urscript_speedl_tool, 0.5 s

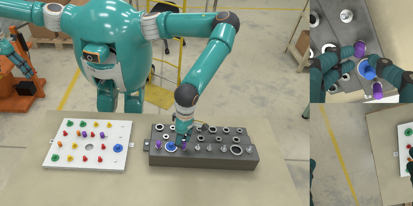R -579 554 774, 0 100 0, 97 0 -23, 126, tips 0 -75 146, 12 74 147, -12 74 147. L 103 695 528, 4 100 4, -47 5 -88, 17, tips 0 17 145, 12 -17 147, -12 -16 147. Base. Camera 830, 0 69 73, 100 0 0

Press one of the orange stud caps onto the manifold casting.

speedl(in_tool([0.000, 0.000, 0.000, 0.00, 0.00, 0.00]), a=5) # right
rq_move(0) # right
set_thumb([0.000, 0.000, 0.000]) # right
set_index([0.000, 0.000, 0.000]) # right
set_middle([0.000, 0.000, 0.000]) # right
speedl(in_tool([-0.184, 0.072, -0.034, 0.02, 0.01, 0.00]), a=5) # left
rq_move(216) # left
set_thumb([0.000, 0.002, 0.000]) # left
set_index([0.000, 0.000, 0.000]) # left
set_middle([0.000, 0.000, 0.000]) # left
set_base([0.000, 0.000, 0.000])
